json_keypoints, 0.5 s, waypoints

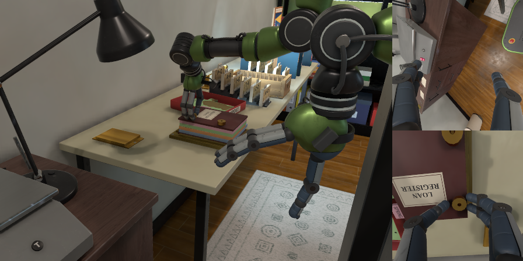R 387 -408 892, -1 0 -100, 37 93 0, 31, tips 0 -24 145, 12 24 146, -12 24 147. L 232 219 1014, 59 -1 -81, -81 0 -59, 126, tips 0 75 145, 12 -74 147, -12 -74 147. Base. Camera 306 674 1286, 6 -92 -39, -100 -8 3
{"right": {"points": [388.2, -408.9, 1011.7, 377.7, -432.2, 891.7, 396.6, -384.6, 891.7], "thumb": [0.0, -24.0, 145.0], "index": [11.5, 23.9, 146.3], "middle": [-11.5, 24.5, 147.1]}, "left": {"points": [161.7, 220.7, 1110.7, 173.4, 219.2, 970.7, 291.5, 219.6, 1056.8], "thumb": [0.0, 75.2, 145.4], "index": [11.5, -74.1, 146.5], "middle": [-11.5, -74.1, 146.5]}, "base": [0.0, 0.0, 0.000]}

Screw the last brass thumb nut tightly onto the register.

{"right": {"points": [389.3, -407.8, 1011.1, 399.2, -424.3, 891.1, 378.2, -391.5, 891.2], "thumb": [0.0, -17.0, 144.5], "index": [11.5, 17.1, 146.5], "middle": [-11.5, 17.0, 146.3]}, "left": {"points": [161.4, 219.8, 1110.7, 173.9, 219.6, 970.8, 291.5, 219.1, 1057.5]}, "base": [0.1, -0.7, 0.000]}
